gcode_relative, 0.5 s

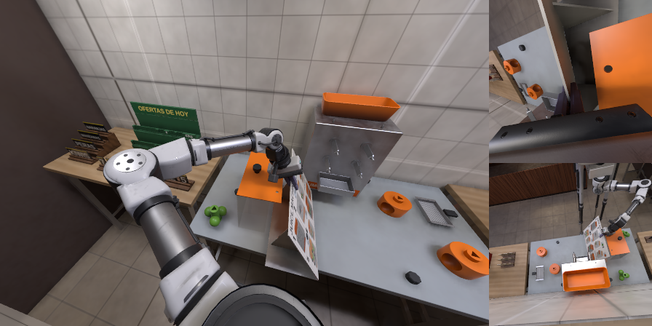R 694 -61 249, 0 -50 -87, 0 87 -50, 3. Base. Camera 253 21 717, 74 19 -65, 24 -97 0

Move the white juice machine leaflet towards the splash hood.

G91 G1 X8.4 Y1.4 Z-15.3 A0.0 B0.0 C0.0 S0.0
